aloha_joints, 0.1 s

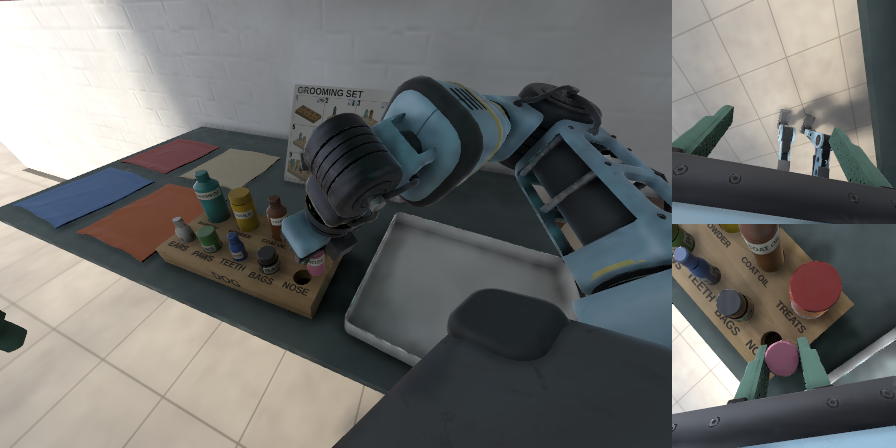R joints 139 47 -89 135 -99 89 -96, 448 -168 114, 41 1 -91, 5 -100 1, 31. L joints 151 46 -96 109 -68 97 -117, 472 214 180, 0 0 -100, 0 -100 0, 110. Torso joints 294. Base. Head -35 41. Camera 216 -49 402, 61 -44 -66, -58 -81 0
[2.642, 0.806, -1.680, 1.895, -1.185, 1.689, -2.047, 1.00, 2.418, 0.829, -1.559, 2.354, -1.730, 1.557, -1.670, 0.29, 0.294, 0.000, 0.000, 0.000, -0.619, 0.721]

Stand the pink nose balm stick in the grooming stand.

[2.643, 0.806, -1.680, 1.896, -1.185, 1.689, -2.046, 1.00, 2.393, 0.776, -1.571, 2.314, -1.759, 1.548, -1.647, 0.25, 0.294, 0.000, 0.000, 0.000, -0.617, 0.721]
